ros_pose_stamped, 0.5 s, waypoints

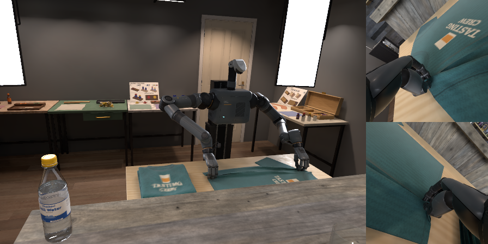R 469 -271 17, 1 0 -100, 100 -1 1, 0, tips 17 46 120, 25 60 124, 6 61 124, -13 57 121. L 477 326 18, 0 0 -100, -100 1 0, 1, tips 18 -43 121, 25 -60 124, 6 -61 124, -14 -57 121. Base. Camera 1677 -775 729, -93 24 -28, 24 97 3
right_pose: {position: {x: 0.4694, y: -0.2706, z: 0.0172}, orientation: {x: 0.710, y: 0.705, z: 0.003, w: 0.003}}
right_gripper: {position: 0.0000}
right_thumb: {thumb_x: 0.0169, thumb_y: 0.0455, thumb_z: 0.1198}
right_index: {index_x: 0.0247, index_y: 0.0597, index_z: 0.1238}
right_middle: {middle_x: 0.0056, middle_y: 0.0606, middle_z: 0.1235}
right_ring: {ring_x: -0.0135, ring_y: 0.0573, ring_z: 0.1210}
left_pose: {position: {x: 0.4765, y: 0.3264, z: 0.0178}, orientation: {x: -0.704, y: 0.711, z: -0.002, w: 0.001}}
left_gripper: {position: 0.0008}
left_thumb: {thumb_x: 0.0178, thumb_y: -0.0432, thumb_z: 0.1207}
left_index: {index_x: 0.0247, index_y: -0.0598, index_z: 0.1240}
left_middle: {middle_x: 0.0056, middle_y: -0.0613, middle_z: 0.1239}
left_ring: {ring_x: -0.0135, ring_y: -0.0575, ring_z: 0.1210}
base: {forward: 0.0000, left: 0.0000, turn_left: 0.000}

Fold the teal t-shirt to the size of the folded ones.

right_pose: {position: {x: 0.4718, y: -0.2715, z: 0.0249}, orientation: {x: 0.710, y: 0.705, z: 0.002, w: 0.003}}
right_thumb: {thumb_x: 0.0209, thumb_y: 0.0686, thumb_z: 0.1080}
right_index: {index_x: 0.0227, index_y: 0.0407, index_z: 0.1160}
right_middle: {middle_x: 0.0056, middle_y: 0.0518, middle_z: 0.1206}
right_ring: {ring_x: -0.0134, ring_y: 0.0551, ring_z: 0.1210}
left_pose: {position: {x: 0.4786, y: 0.3266, z: 0.0253}, orientation: {x: -0.704, y: 0.711, z: -0.002, w: 0.001}}
left_gripper: {position: 0.0000}
left_thumb: {thumb_x: 0.0207, thumb_y: -0.0682, thumb_z: 0.1078}
left_index: {index_x: 0.0227, index_y: -0.0408, index_z: 0.1161}
left_middle: {middle_x: 0.0056, middle_y: -0.0513, middle_z: 0.1199}
left_ring: {ring_x: -0.0134, ring_y: -0.0553, ring_z: 0.1211}
